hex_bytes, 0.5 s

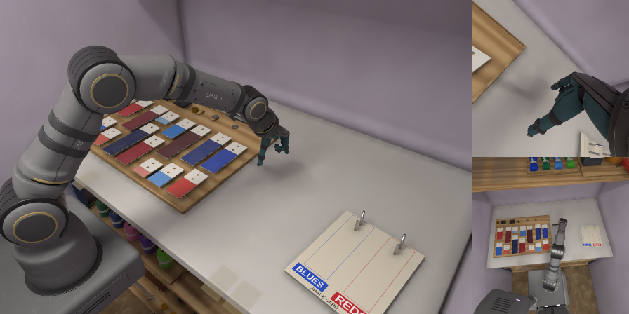R 80 570 725, -6 100 -6, 79 8 60, 59, tips 13 -10 103, 13 86 105, 5 36 63. Base. Camera 651, -2 62 79, 100 4 0

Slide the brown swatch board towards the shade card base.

80080280180080080043C8008008008008008008008008007F8AB9802
